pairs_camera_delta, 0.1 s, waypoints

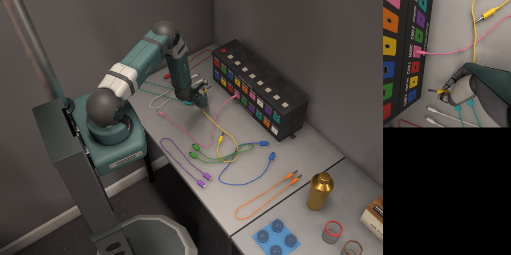R 59 -166 1940, 19 -52 83, 34 83 44, 3, tips 16 34 125, 16 58 126, 6 45 63. Base. Camera 1497, -6 -62 -78

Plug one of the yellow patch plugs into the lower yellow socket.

position x=+17 y=-9 z=+23 rotation rx=-0.4 ry=+0.5 rz=-1.7 grip=-3 thumb thumb_x=+2 thumb_y=+11 thumb_z=-3 index index_x=+2 index_y=-12 index_z=-5 middle middle_x=+0 middle_y=+0 middle_z=+0
